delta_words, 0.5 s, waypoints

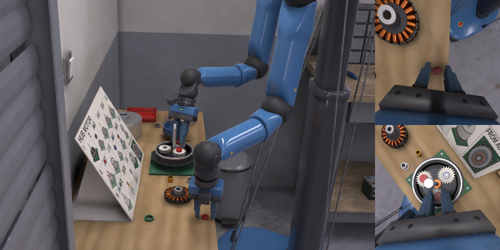R -7 751 1560, -17 93 -34, -90 0 44, 20. L 81 821 1208, 4 98 20, 99 0 -16, 36. Base. Camera 838, 1 41 91, 100 -3 0

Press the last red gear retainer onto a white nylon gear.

R right 1 up 3 away 2 tipaway 0 open 15 L right 1 away 1 tipaway 0 close 36 B500500500
